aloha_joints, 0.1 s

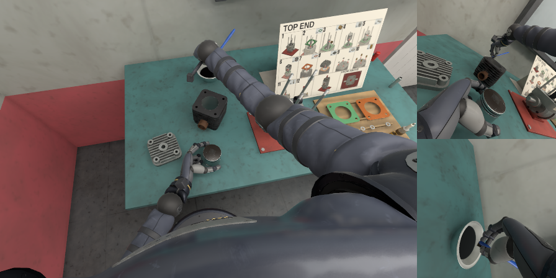R joints 48 5 -31 44 -4 -46 -7, 757 -206 77, 23 -51 -83, 90 43 -1, 6, tips 14 38 124, 24 58 125, 6 59 125, -10 43 56, -22 42 51. L joints -14 9 -40 93 9 -1 66, 363 -99 31, 17 -93 -32, -98 -18 0, 79, tips 15 0 125, 23 -94 126, 6 -94 126, -10 -40 66, -21 -39 60. Torso joints 724. Base. Head -16 63. Camera 111 -17 687, 43 -12 -89, -27 -96 0
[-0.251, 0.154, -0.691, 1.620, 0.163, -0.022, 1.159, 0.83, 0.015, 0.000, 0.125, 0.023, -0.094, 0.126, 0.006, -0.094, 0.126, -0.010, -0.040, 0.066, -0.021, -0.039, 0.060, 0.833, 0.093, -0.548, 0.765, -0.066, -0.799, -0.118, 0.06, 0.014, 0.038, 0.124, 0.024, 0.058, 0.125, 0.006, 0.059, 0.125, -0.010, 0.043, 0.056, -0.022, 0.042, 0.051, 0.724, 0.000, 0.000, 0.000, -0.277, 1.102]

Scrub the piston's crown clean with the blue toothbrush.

[-0.252, 0.154, -0.690, 1.620, 0.163, -0.023, 1.159, 0.75, 0.015, -0.004, 0.124, 0.023, -0.091, 0.126, 0.006, -0.089, 0.126, -0.010, -0.040, 0.066, -0.021, -0.039, 0.059, 0.833, 0.093, -0.548, 0.766, -0.067, -0.799, -0.117, 0.00, 0.017, 0.057, 0.116, 0.022, 0.048, 0.121, 0.006, 0.050, 0.121, -0.011, 0.043, 0.055, -0.022, 0.042, 0.051, 0.724, 0.000, 0.000, 0.000, -0.278, 1.102]
